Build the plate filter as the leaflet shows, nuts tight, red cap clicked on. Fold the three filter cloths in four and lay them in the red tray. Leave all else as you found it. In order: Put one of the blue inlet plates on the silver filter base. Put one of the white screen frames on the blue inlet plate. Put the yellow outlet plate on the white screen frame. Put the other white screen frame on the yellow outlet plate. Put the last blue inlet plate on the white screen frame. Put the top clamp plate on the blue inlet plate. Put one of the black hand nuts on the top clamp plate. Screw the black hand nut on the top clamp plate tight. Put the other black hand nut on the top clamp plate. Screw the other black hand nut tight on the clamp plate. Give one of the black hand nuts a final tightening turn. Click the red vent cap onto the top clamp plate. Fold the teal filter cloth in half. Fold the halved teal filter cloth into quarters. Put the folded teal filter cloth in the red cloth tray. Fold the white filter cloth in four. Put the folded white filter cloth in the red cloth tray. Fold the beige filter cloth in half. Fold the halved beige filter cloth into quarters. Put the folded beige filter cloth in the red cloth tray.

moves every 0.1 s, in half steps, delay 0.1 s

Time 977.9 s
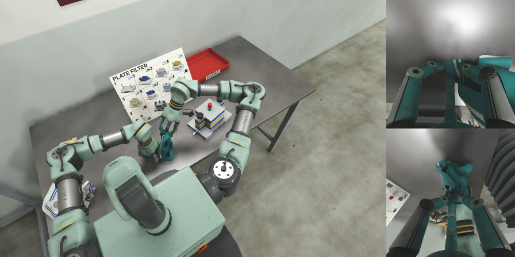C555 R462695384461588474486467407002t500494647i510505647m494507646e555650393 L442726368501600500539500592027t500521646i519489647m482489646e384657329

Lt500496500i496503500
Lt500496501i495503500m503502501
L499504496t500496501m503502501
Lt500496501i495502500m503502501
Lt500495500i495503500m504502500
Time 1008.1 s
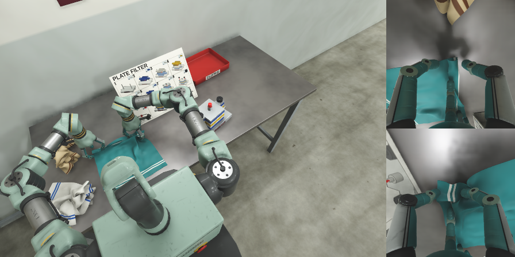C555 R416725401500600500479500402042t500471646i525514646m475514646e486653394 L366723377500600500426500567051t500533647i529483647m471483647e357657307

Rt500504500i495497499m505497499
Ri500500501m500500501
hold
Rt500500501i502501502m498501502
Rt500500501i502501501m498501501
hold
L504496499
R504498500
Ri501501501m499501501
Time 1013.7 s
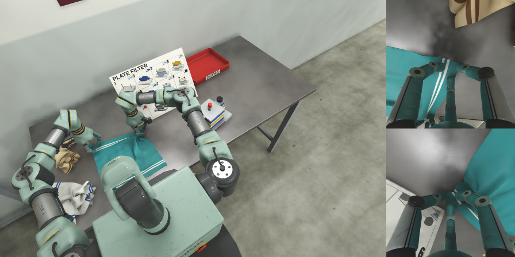C555 R420725407500600500423500436022t500481647i516509646m483510646e489655395 L362725383500600500404500528026t500521647i518489646m482489646e362659312

hold
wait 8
R501498497 L501500497
R501500497 L501502497
L501504497
L504506499
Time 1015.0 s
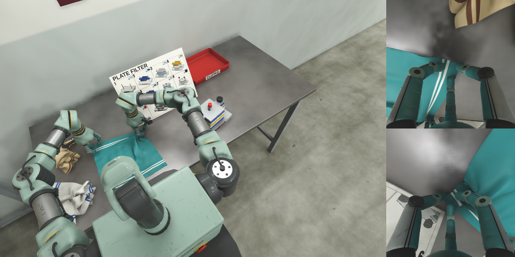C555 R420726407500600500423500437022t500481647i516509646m483510646e489655395 L361726383500600500404500528026t500521647i518489646m482489646e362659312

R502500499 L503506497
L503506497
R502500499
R501500497
R501500497
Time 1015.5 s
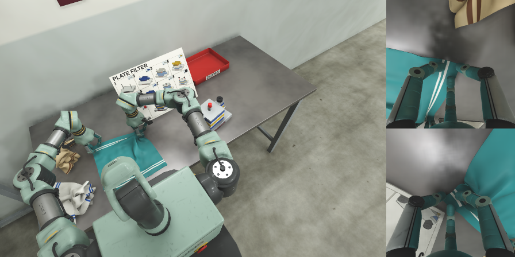C555 R420726407500600500423500436022t500481647i516509646m483510646e489656395 L362726383500600500404500528026t500520646i518490646m482490646e362660312

Lt500501500m500500501
hold
Li500499501
hold
Rt500501500 Lm500500501
Rt500505500i496498500m504498500 Lt500496500i496502500m504502500
R502500499 L501504497
Rt500505500i496498500 Lt500496500i496502500m504502500
R502502499t500505500i496498500m504498500 Lt500496500i497502500m504502500
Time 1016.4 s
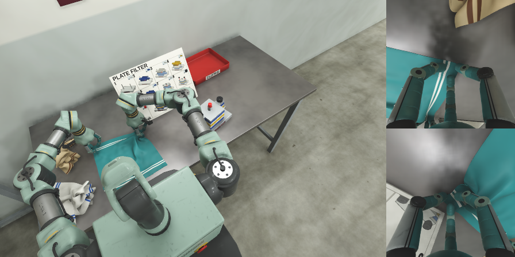C555 R420726407500600500423500437017t500485647i514508646m485509646e489656395 L362726383500600500404500528019t500518646i515491646m485491646e363660312

Rt500505500i496498500m504498500 Lt500496501i497502501
Rt500505500i496498500m504498500 Lt500496500i497502500m503502500
Rt500505500i496498500m504498500 Lt500496500i496502500m503502500
Rt500505500i496497500m504498500 L503502497t500495500i496502500m503503500
Rt500506499i496497500m504497500 Li497502500m503503500
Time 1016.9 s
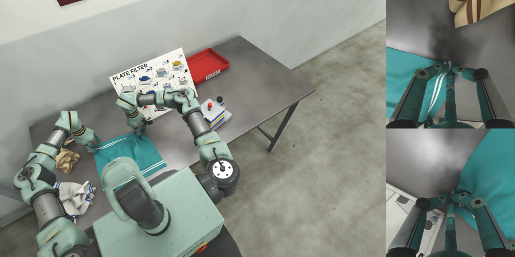C555 R420726407500600500423500436006t500490647i510506647m490506647e489656395 L362726383500600500404500528009t500512646i511494646m490494646e363660312

Rt500507499i495497500m505497500 L503504497t500496500i497502500m503503500
Ri499499500m505497500 Lt500495500i496503500m504502500
R502502499t500505499m506497499 Lt500495500m504502500
Rm507497499 L501504497t500500499i495503500m505503500
Ri496497498m505498497 Lt500500499i499501499m506504499
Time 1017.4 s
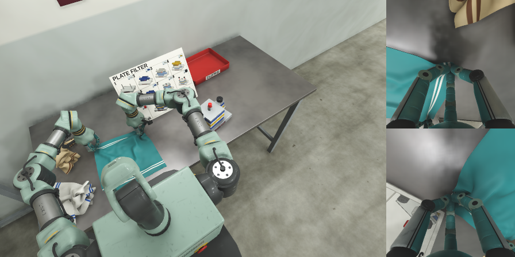C555 R420726407500600500423500437000t500496648i508505648m493504648e489656395 L362726383500600500404500528002t500509648i508495648m493495647e363660312

R501502497t500508496i491494495m509495494 L501504497t500495498i496503498m504502498
Rt500512494i486492492m513492491 L500504496t500491497i492504495m507504495
Ri487492492m514491491 Lt500489495i487506492m511506492
Lt500490495i487506492
Li489506493
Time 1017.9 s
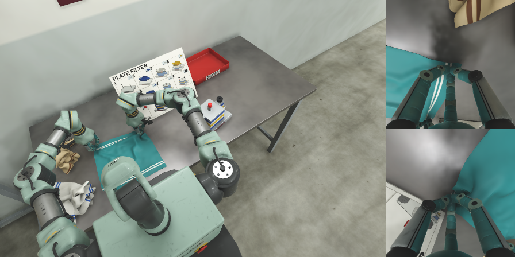C555 R420726407500600500423500437000t500496648i506504647m494505648e489656395 L362726383500600500404500528000t500505646i506497646m495497647e363660312

Rt500511494
L503502497500498500500
Lm511507493
hold
hold
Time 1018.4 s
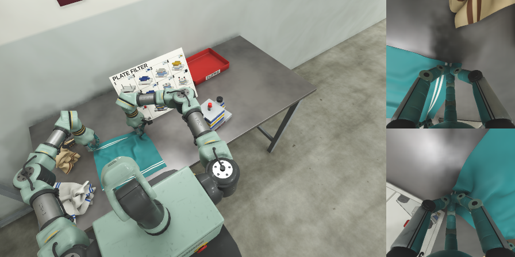C555 R420726407500600500423500437000t500496648i507505647m494505648e489656395 L362726383500600500404500527000t500506647i506496647m494496647e362660312

Rt500514492i484490490m517489489 Lt500488493i485509490m515509490
Rt500523484i473484478m528482477 L501500497t500479486i474515479m526515478
R503492497t500532474i463478463m537477461 L502492495t500470477i464521464m535521463
R503480497500496500500t500533474i463478462m537476460 L502478495t500470477i465521464m536522463
R503464497500488500500t500532474 L503462492t500470477
R501450497500478500500 L503448492
R503442497500464500500 L506440487500498500500
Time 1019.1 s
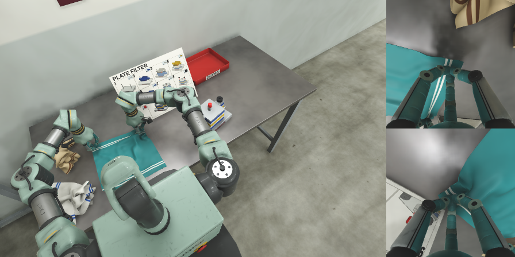C555 R420722407500600500426500433000t500497647i506505647m495506647e489653395 L362722382500600500404500527000t500505646i505497646m495496646e361657311

R502438499500454500500 L507436485500496500500
R502444499500452500500t500516490i480487485m521485484 L509444484
R502452499500456500500t500515490 L507452485500496500500
R502464499500466500500t500516489i479486484 L508466486
R502474499500474500500t500519487i476485481m524484480 L507474489
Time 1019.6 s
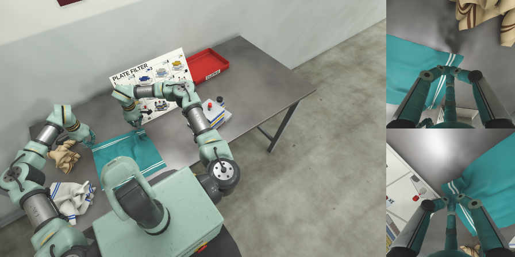C555 R420712407500600500448500415000t500496647i506504647m495505647e490646395 L363712380500600500403500525000t500505646i505497646m495496646e359651309

R502484499500484500500t500523483i471483475m529481474 L505484492500498500500
Rt500526481i468481472m532480470
Rt500529478i466480467m535478465
Rt500530476i464479464m536477462
Rt500529477i465479465m535478463
hold
Rt500531476i464479463m537477461
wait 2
Rt500530476m536477461
hold
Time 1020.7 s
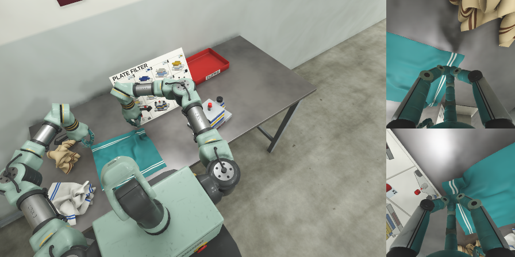C555 R420711407500600500454500411000t500496646i506504646m496505647e490644395 L363711379500600500403500524000t500505646i505497646m495496646e358650308

hold
R502500499500504500500t500525480i469481469m531480468 L503500501500498500500t500476481i470518470m530519470
R500504500500510500500t500504492i488493488m511491487 L500504506500494500500t500496494i489507489m510507489
R499514503500518500500t500481500i512507499m486506498 L497514514500488500500t500517500i513493499m486493499
R498524505500528500500t500476501i520512501m479511501 L493524522500482500500t500519501i520488501m479488501
R498534505500536500500 L492536524500478500500t500521503
R498544505501542502500m487508502 L492544524500474500500t500513501
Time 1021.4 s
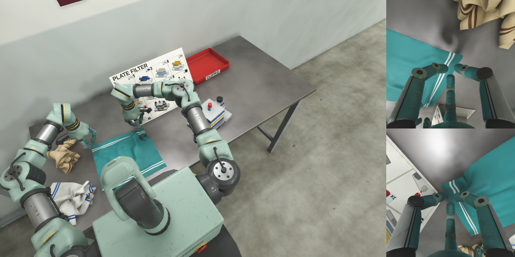C555 R419714408500600500443500418033t500474647i521512646m480512646e489647395 L362714382500600500401500516032t500523646i520488646m479488646e361652311

R499550503501540502500 L494548519500476500500
R501550502503530501500 L497548514500482500500m498499500
R502544499502520499500 L500544506501488502500
R502534499 L501536502
R501524497500506500500 L502524499503496501500
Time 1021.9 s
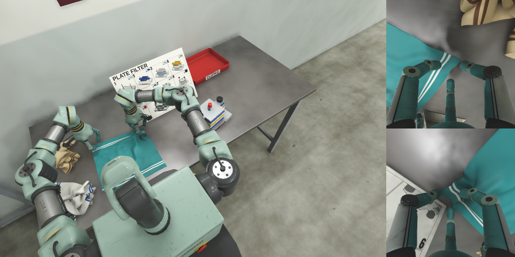C555 R419723409500600500428500430044t500470647i526515647m474515646e488653394 L361724386500600499400500504044t500530646i525485646m474485647e365658315

R502512499
L503504497
L503500497500500500500
hold
hold
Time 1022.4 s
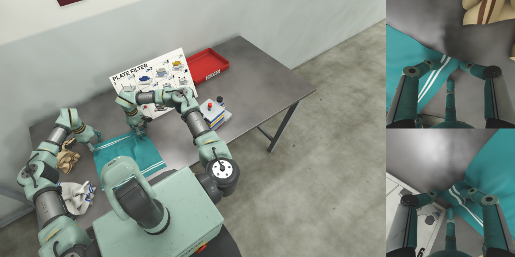C555 R419725409500600500427500431044t500470647i526515647m474515646e488655394 L361725386500600500400500503044t500530646i526485646m474485647e365660315

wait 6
R501498497
R501500497 L501500497
R501502497 L500502496
L502506495
R501502497 L503508497
L503508497
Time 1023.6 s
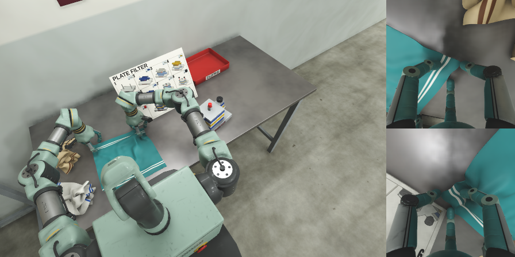C555 R419726409500600500427500431044t500470647i526515647m474515646e488655394 L361726386500600500400500504044t500530646i526485646m474485647e365660315

R503502497 L501508497
Li501499501
R502502499
R502504499 L501506497
Ri501501500
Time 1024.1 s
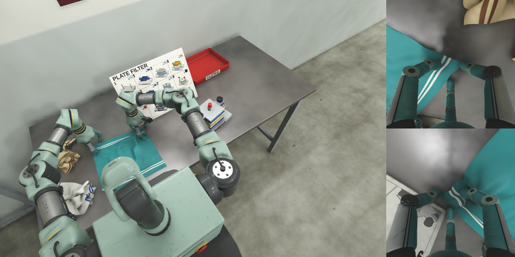C555 R419726409500600500427500431043t500470647i525515646m474515646e487656394 L361726386500600500400500504043t500530646i525486646m474485646e366660315

hold
Li502498502
Ri501501501
hold
Ri502501501
hold
Rt500505500i497498501m504498500 Lt500496500i497501501m504502500
L501504497
Rt500506500m504498500 Lt500496500
Rt500506500i497498501m504498500 Lt500496500i497502500m504502500
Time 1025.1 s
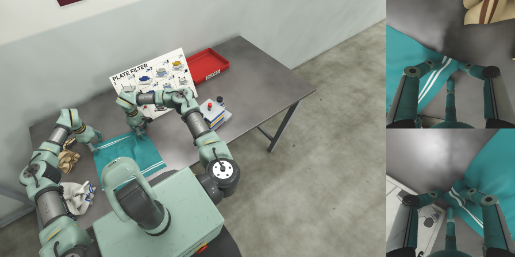C555 R419726409500600500427500431038t500474647i523514646m477514646e487656394 L361726386501600500400501504038t500527646i523487646m476486646e366660315

Rt500505500i497498501m504497500 Lt500496500i497502500m504502500
Rt500506500i497498501m504497500 L499506496t500496500i497501501m504502500
Rt500505500i497498500m504497500 Lt500496500i497501501m504502500
Rt500505500i497498500m504498500 Lt500496500i497501501m504502500
Rt500505500i497498501m504498500 Lt500496500i498502501m504502500
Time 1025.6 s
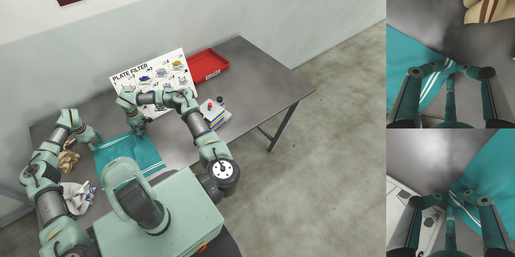C555 R419726409500600500427500431023t500483647i518510646m482510647e487656394 L361726386500600500400500504026t500521646i518489646m482489646e366660315

Rt500505500i497498501m504498500 Lt500496500i498502501m504502500
R501504497t500506500i497498501m505497500 Lt500496500i498502501m504502500
Rt500505500i496498501m504497500 Lt500496500i498502501m504502500
Rt500505500i496498501m505497500 Lt500496500i498502501m504502500
Rt500506499i496498500m505497499 Lt500496500i497502501m504502500
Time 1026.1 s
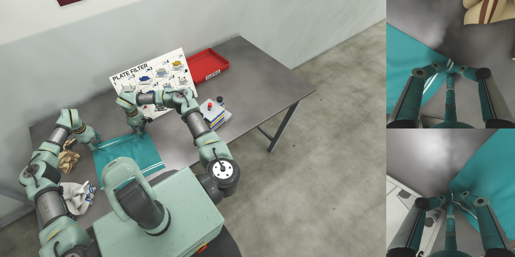C555 R419726409500600500427500431011t500489647i513508646m487508647e487656394 L361726386500600500400500504016t500516646i514492646m486492646e366660315

Rt500506499i496497500m505497499 Lt500496500i497502501m504503500
Rt500507499i496497500m505496499 Lt500495500i497502501m504503500
Rt500502499i496496500m501498499 Lt500495500i501499500m505503500
Rt500505498i497497498m504496498 L499506498t500495500m505503499
R502506499t500509495i492494495m509493495 Lt500494499i502499500m502501499
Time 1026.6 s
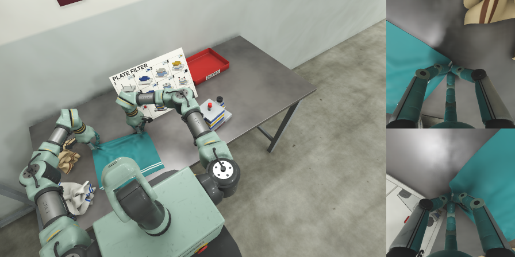C555 R419726409500600500427500431006t500491648i509506648m489508648e487655394 L361726386500600500400500504008t500510647i511493646m490494647e366660315

Rt500513494i489493493m513491493 Lt500494499
Ri488492493m514491492 Lt500497499m502502499
Lt500496497i496503498m506505497
Lt500493496i491505496m511508495
Rm512491493 Lt500491495i490506495m513509493
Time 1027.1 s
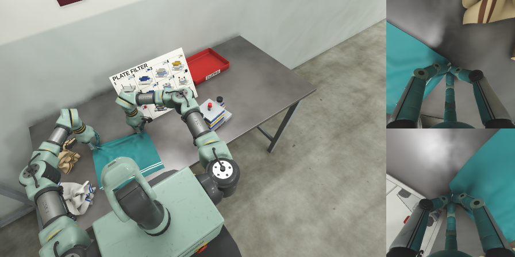C555 R419726409500600500427500431004t500493648i508507647m491507647e487656394 L361726386500600500400500504007t500508647i512493646m490493647e366660315

hold
L500506494
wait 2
Rt500514492i485490490m515489490 Lt500488493i488506493m516510490
R501504497t500523485i474483480m526483480 L500504494t500478486i477513483m527516479
R501494497t500532475i465477465m536477465 L499496492t500469477i467518470m537522464
R501484497499496498500t500533475i464477464m536477464 L498484490498498501500t500469477m537522464
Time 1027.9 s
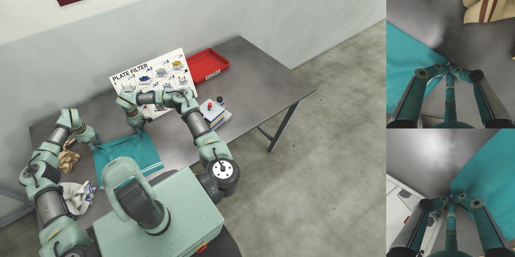C555 R419726409500600500427500431002t500494647i508506646m492507646e487655394 L361726386500600500400500504002t500506646i509495644m492494647e365660315

R501468497499490498500 L499466487m536522464
R501450497499484498500 L503450484498496501500i469518472
R503436497500478500500 L507434478500494500500
R506428493500472500500 L512426470500492500500
R509426490500470500500 L516424464500492500500
